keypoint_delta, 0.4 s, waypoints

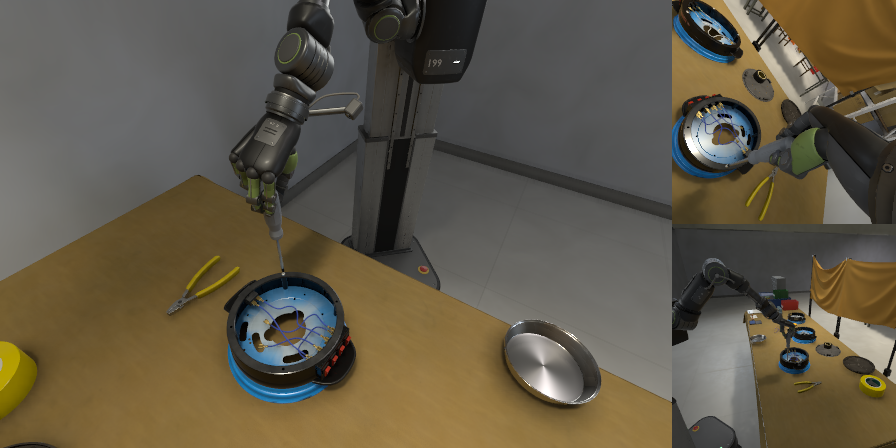R -98 315 411, -14 99 2, -41 -4 -91, 18, tips 18 32 113, 25 65 113, 9 66 114, -12 41 61, -26 46 51. Camera 579, 1 66 75, 100 -2 0

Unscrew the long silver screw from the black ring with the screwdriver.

R491500491518499495506499550t505539479i498481494m497481492r500500500l500500500
